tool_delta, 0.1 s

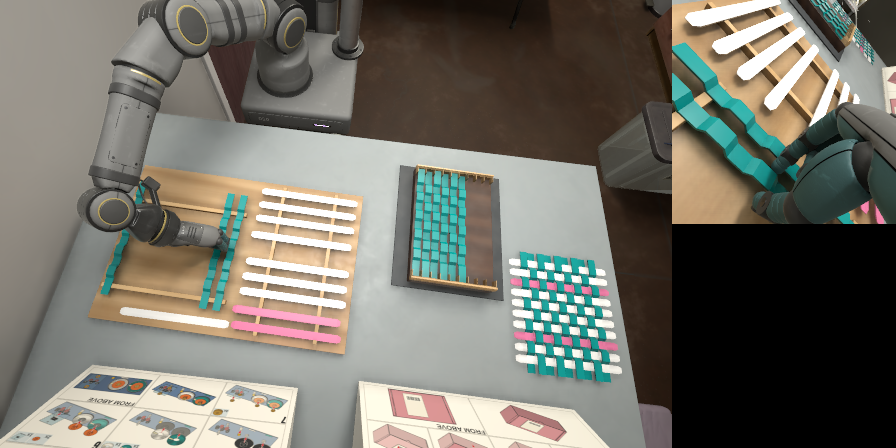R -220 658 180, 0 100 0, 99 0 -13, 11, tips 13 23 104, 13 55 106, 5 37 62. Base. Camera 690, 4 94 33, 100 -5 0

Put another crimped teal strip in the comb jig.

R500501503500500500499t500500500i500500500m500500500 B500500500
